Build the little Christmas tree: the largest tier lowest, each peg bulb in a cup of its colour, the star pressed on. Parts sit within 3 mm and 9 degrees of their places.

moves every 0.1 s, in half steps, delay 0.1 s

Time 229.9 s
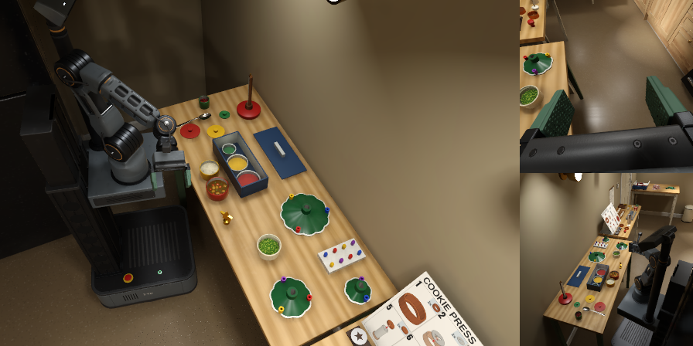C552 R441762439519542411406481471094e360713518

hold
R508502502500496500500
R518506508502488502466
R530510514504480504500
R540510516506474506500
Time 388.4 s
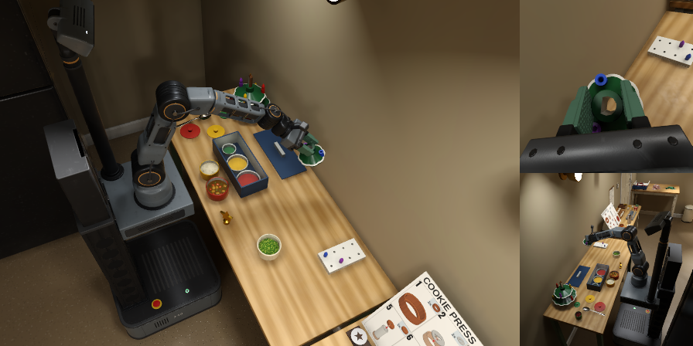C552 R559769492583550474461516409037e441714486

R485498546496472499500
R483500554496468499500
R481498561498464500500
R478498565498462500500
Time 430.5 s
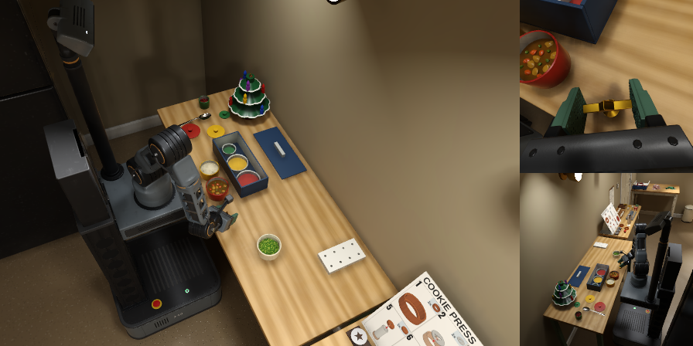C552 R485831460542562566584500446056e443721447

R518456511490496498500
R532450520485494494500
R549444536480492491500
R558442549476492488500
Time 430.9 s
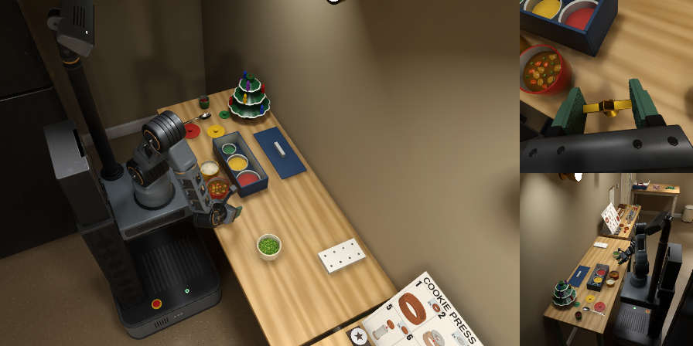C552 R490822463542566562586493449056e439716456

R563442563475490484500
R563444571478490482500
R561446579481492483500
R556446583486494482500
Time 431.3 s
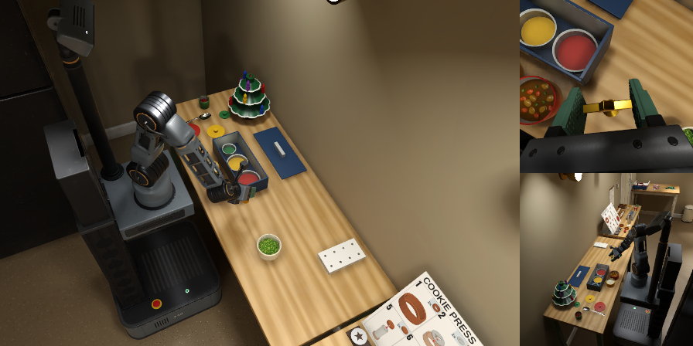C552 R503810477545571554587476458056e431711470

R548448590490496483500
R543448593492496484500
R538450598494496484500
R532452598497498485500
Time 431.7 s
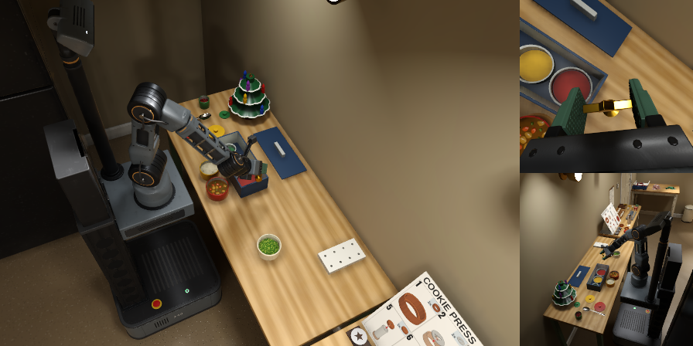C552 R513800495552570549585463463056e424709477

R525452601501498488500
R520454604503500488500
R515456607505502489500
R510458605504502491500
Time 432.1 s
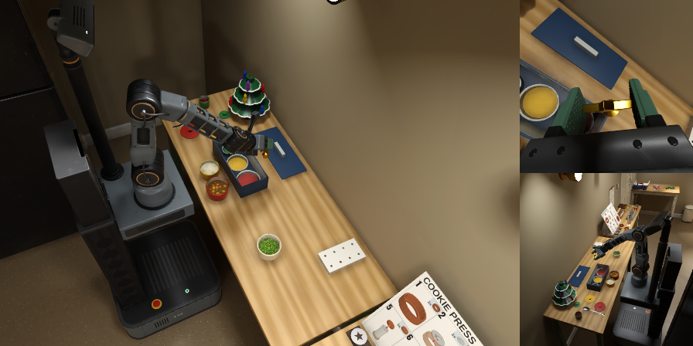C552 R518790517558565550582455463056e421708480

R503458606506504493500
R499458607510506494500
R495460608512508495500
R493462607511510497500
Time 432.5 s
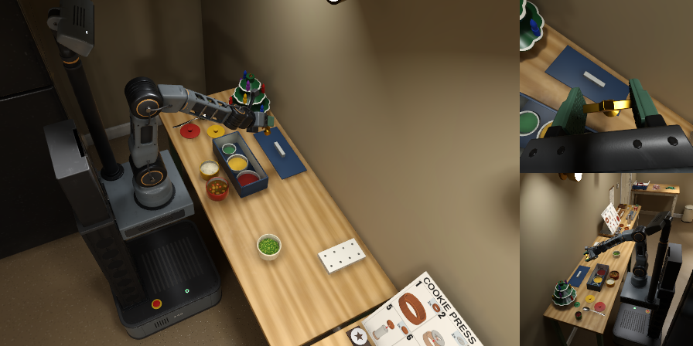C552 R518781539563559551578454458056e421708482

R488464608513512499500
R484464607514514501500
R481466606516518504500
R477468605515522506500
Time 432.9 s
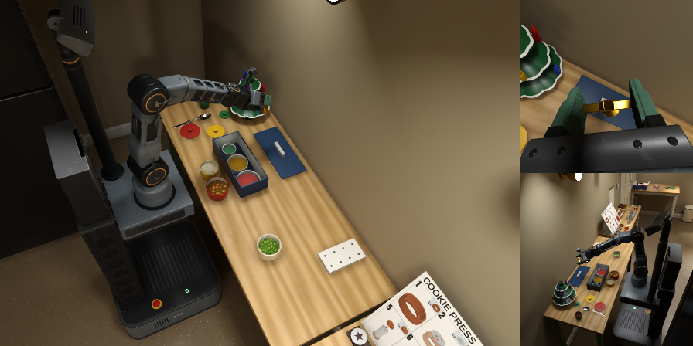C552 R515774561568554550573458446056e423709487

R475472603517524506500
R474476601517526508500
R475484597518530511500
R474490592518532511500
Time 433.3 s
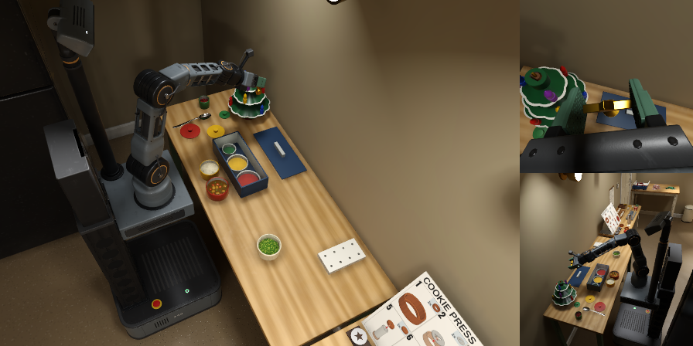C552 R510768583573553543564469429056e426711496

R474494584516532510500
R473498576516532512500
R477504569515532514500
R478508565515534514500
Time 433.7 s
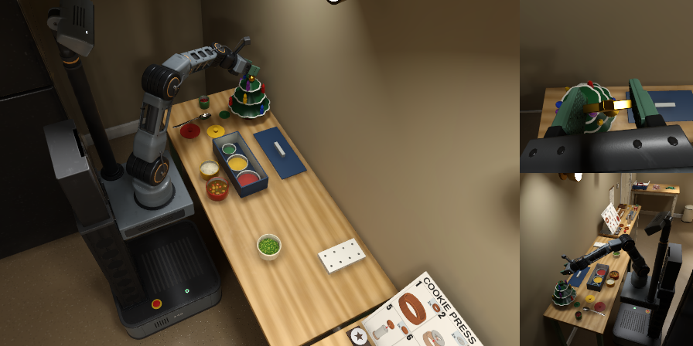C552 R504768600577555531547484413056e429716510

R480512557514532512500
R480514551514530512500
R484516541512526511500
R486514532508520508500
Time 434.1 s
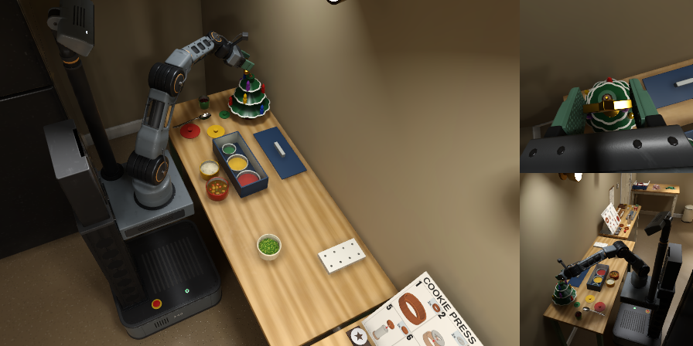C552 R500770612578560519527496404056e431724523

R491508519505512505500
hold
hold
hold
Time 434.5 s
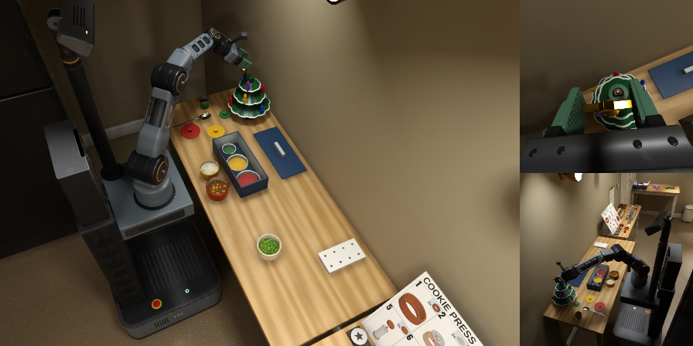C552 R499772615577562515519500402056e431729529

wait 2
R511500497
R522502495500498500500
R529502492
R529504492500498498500
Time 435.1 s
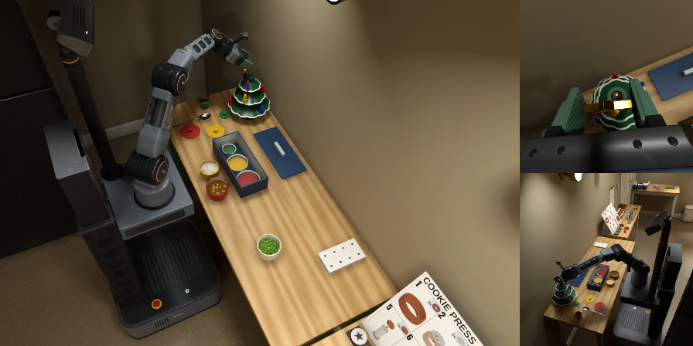C552 R501772614577562515520500402056e432729529

R524504493
R517506496
R509504496
hold
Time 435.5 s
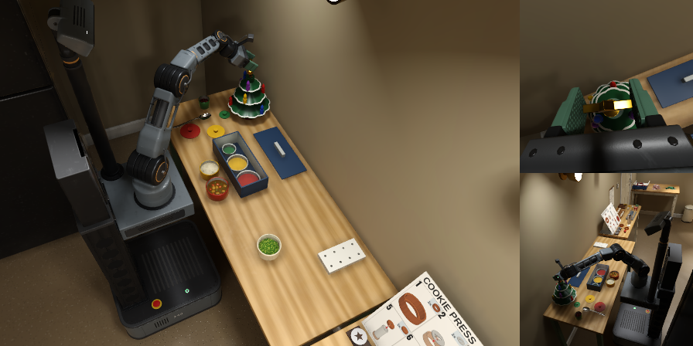C552 R506773613577561516521500402056e434729528

hold
hold
R500502500
R500506500
R500510500
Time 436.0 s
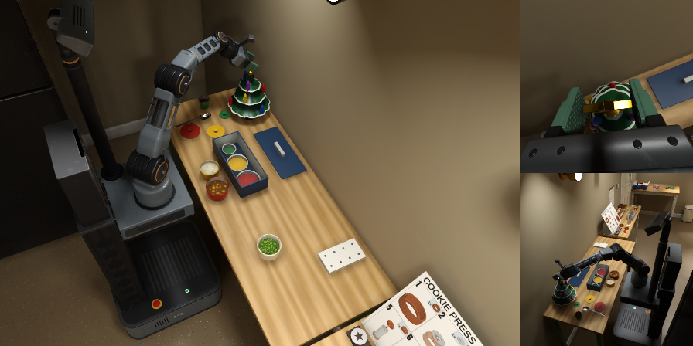C552 R506773613577561516521500402056e434729528

R500512500
R500514500
R500512500
R500510500
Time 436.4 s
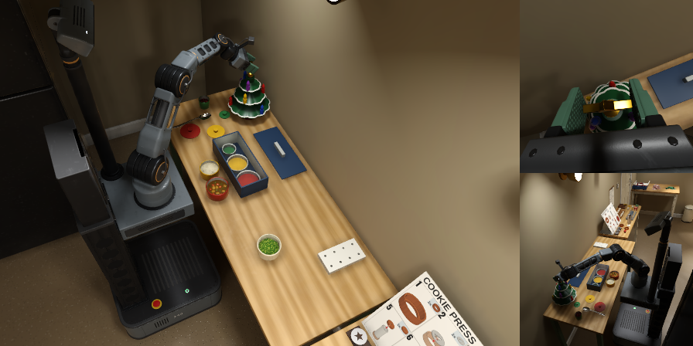C552 R506776613577561516521500402056e434730529

R500514500
R500518500
R502522500
R501502502500500500500
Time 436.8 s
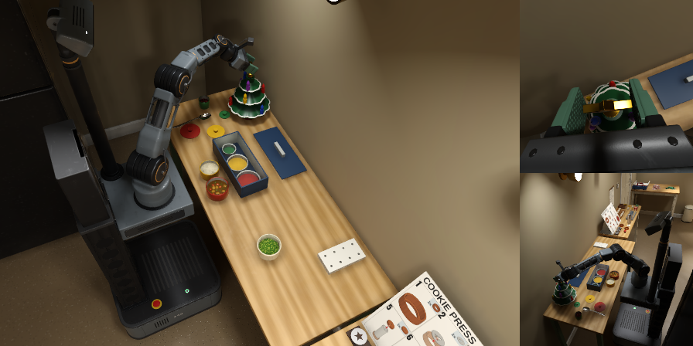C552 R506776613578561517521501402056e434730529

R502502500498500501500
hold
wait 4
R500500500
R500498500498500501500
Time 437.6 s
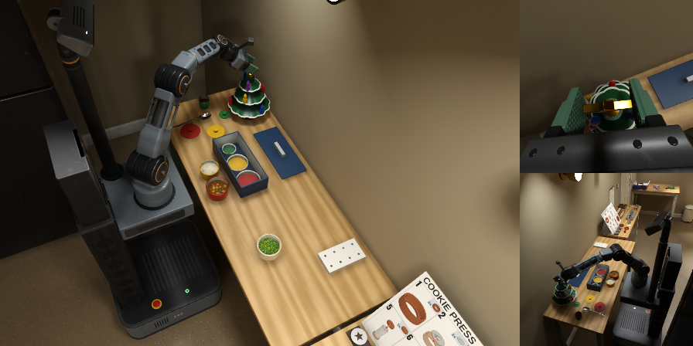C552 R506776613577561517521500402056e434730528

hold
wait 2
R500498500498500500520
hold
hold
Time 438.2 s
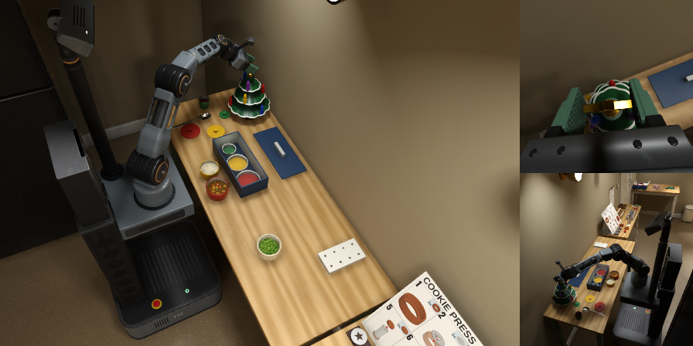C552 R506776613577562517521500402056e434730528

R500500498
hold
hold
R500500500
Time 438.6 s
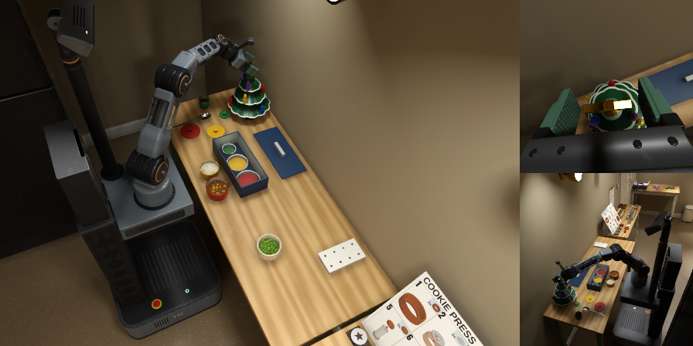C552 R506776613577562516521500402076e434730528

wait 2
R488484497
R479468495
R468452494
R463448493
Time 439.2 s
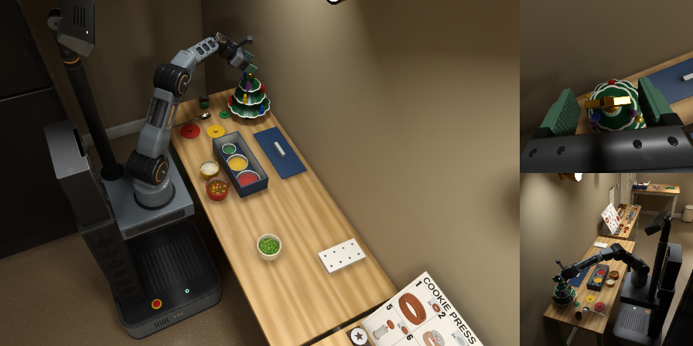C552 R504773612577561516521499402076e433728527

R453448491
R446448487500500500518
R439454487
R437464487
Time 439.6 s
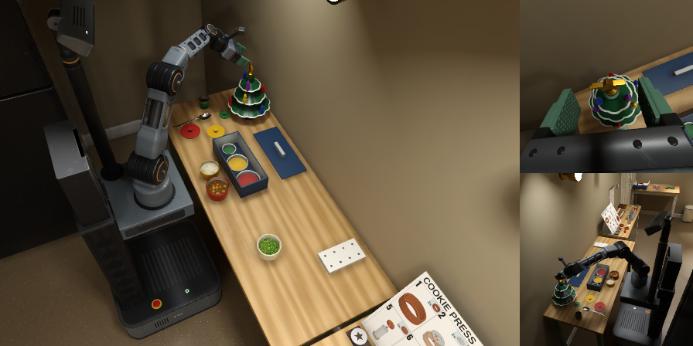C552 R494762610577561516521500402076e428723523

R439474487
R449482488
R471492493
hold
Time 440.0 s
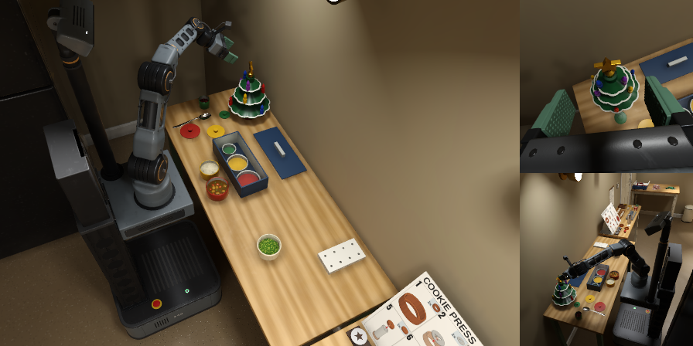C552 R482756608577561516521500402094e423719518

hold
R500500500
hold
hold
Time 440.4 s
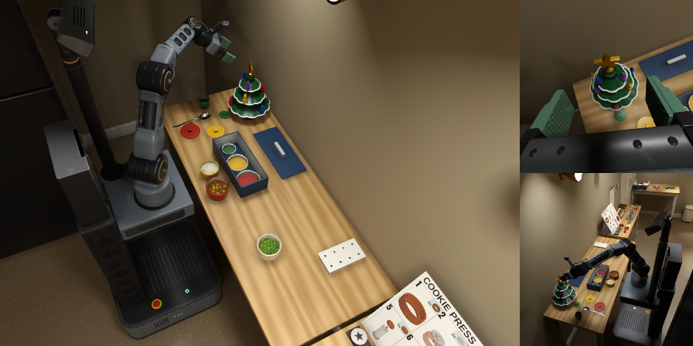C552 R481756607577562516521500402094e422719517

hold
hold
hold
hold
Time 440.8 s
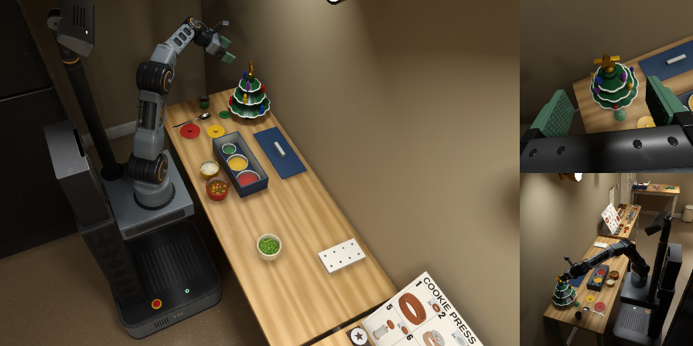C552 R481756607577562516521500402094e422719517

hold
hold
hold
hold
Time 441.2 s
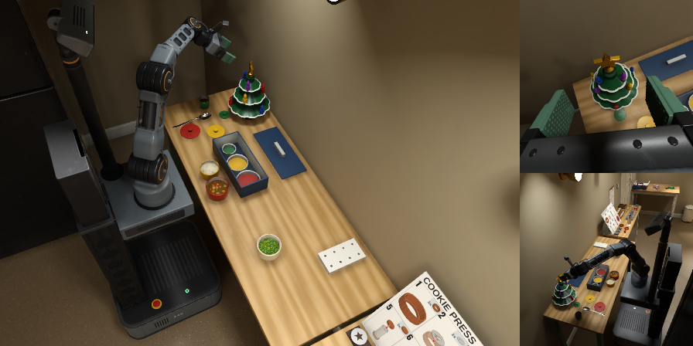C552 R481756607577562516521500402094e422719517

done
